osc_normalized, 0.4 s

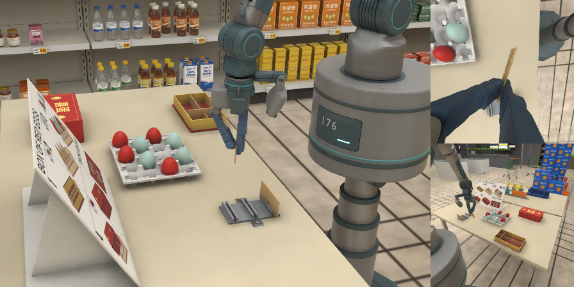R 516 -17 101, 0 0 -100, -71 71 0, 2. Base. Camera 1330 829 673, -60 -67 -43, -76 65 2

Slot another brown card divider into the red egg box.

[-0.235, -0.525, 0.002, -0.006, 0.002, -0.381, 1.00, 0.000, 0.000, 0.000]
